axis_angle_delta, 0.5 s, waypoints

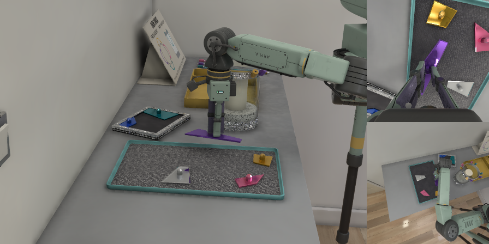R 671 101 88, 0 0 -100, 13 99 0, 13. Base. Camera 1052 1534 661, -18 -92 -35, -98 19 2

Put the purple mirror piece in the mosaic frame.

position: 4.8 -13.7 2.6; rotation: 0.00 0.00 1.00 49.7; gripper: 0.1
base: 0.0 0.0 0.0
